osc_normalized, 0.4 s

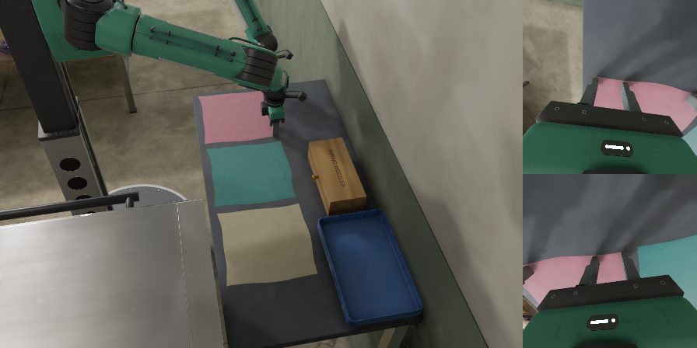R 580 -120 875, 0 1 -100, -7 -100 -1, 42. L 597 72 876, 1 1 -100, -9 -100 -1, 43. Base. Camera 217 -1376 2126, 16 64 -75, 97 -25 0

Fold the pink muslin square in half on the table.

[-0.002, 0.002, -0.025, 0.000, 0.000, 0.000, 0.23, -0.005, 0.000, -0.032, 0.000, 0.000, 0.000, 0.23, 0.000, 0.000, 0.000]
